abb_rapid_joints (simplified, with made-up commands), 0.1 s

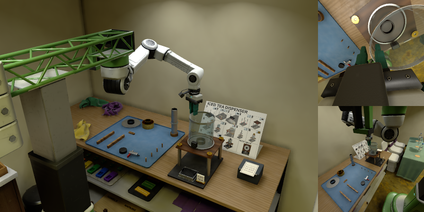R joints -11 106 112 101 -103 -65 -62, 693 -271 336, 0 -1 -100, -38 -93 1, 21. Torso joints 615. Base. Camera -685 -869 1073, 77 47 -42, 51 -86 -2
MoveAbsJ [-11.3,106.5,112.1,101.4,-103.1,-65.3,-61.9], v10, fine, tool0;
g_MoveTo 20.9;
Set_torso [615.0];
Set_base [0.0,0.0,0.0];

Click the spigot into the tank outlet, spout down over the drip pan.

MoveAbsJ [-12.5,103.8,108.2,101.3,-100.7,-69.3,-62.5], v200, fine, tool0;
